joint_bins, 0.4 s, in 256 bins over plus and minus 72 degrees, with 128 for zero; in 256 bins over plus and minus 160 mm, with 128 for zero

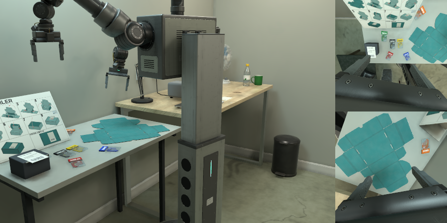R joints 96 0 -107 80 -64 10 26, 545 31 263, 2 18 -98, 57 81 16, 110. L joints -15 130 16 116 -67 32 134, 400 478 469, 0 0 -100, 0 -100 0, 110. Torso joints 883. Base. Camera -986 1016 568, 71 -66 -25, -68 -74 0

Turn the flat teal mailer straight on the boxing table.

117 130 125 119 125 120 175 255 128 128 128 128 128 128 128 255 127 128 128 128
